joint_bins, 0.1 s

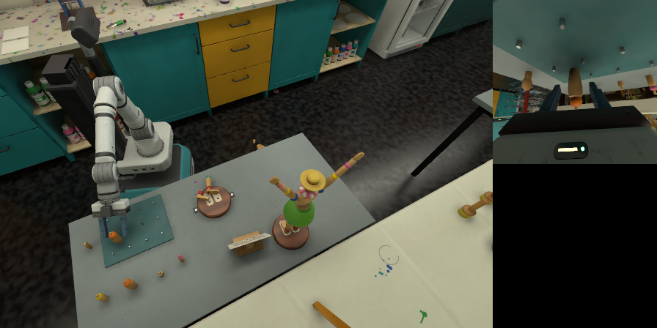R joints 86 14 93 -8 26 9, 98 -660 777, 0 -73 -69, 100 0 -1, 55. Torso joints 55. Base. Camera 525 -1020 1662, 7 57 -82, 99 -11 1

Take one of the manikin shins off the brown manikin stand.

127 122 131 127 132 126 115 128 128 128 128
